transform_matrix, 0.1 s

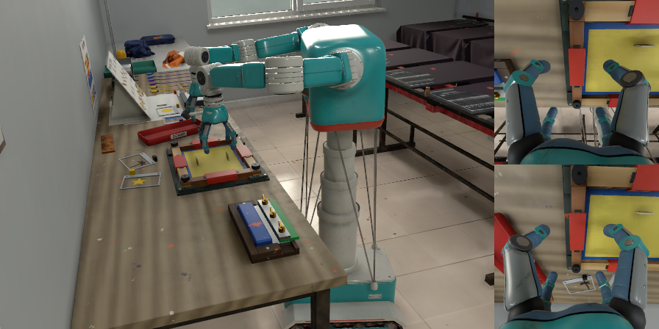R 510 32 140, 0 1 -100, 46 89 1, 99, tips 0 -57 123, 57 0 123, 0 56 123, -57 0 123. L 429 333 140, 0 1 -100, 87 -49 0, 100, tips 0 57 124, 56 0 123, 0 -56 123, -57 0 123. Base. Camera 262 1674 672, 5 -91 -41, -100 -3 -6
right matrix: -0.887 0.461 0.004 0.510 0.461 0.887 0.006 0.032 -0.001 0.007 -1.000 0.140; gripper: 0.099; thumb: 0.000 -0.057 0.123; index: 0.057 0.000 0.123; middle: 0.000 0.056 0.123; ring: -0.057 0.000 0.123
left matrix: 0.487 0.873 0.003 0.429 0.873 -0.487 0.006 0.333 0.007 -0.001 -1.000 0.140; gripper: 0.100; thumb: 0.000 0.057 0.124; index: 0.056 0.000 0.123; middle: 0.000 -0.056 0.123; ring: -0.057 0.000 0.123
base: 0.000 0.000 0.000

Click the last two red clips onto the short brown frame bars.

done
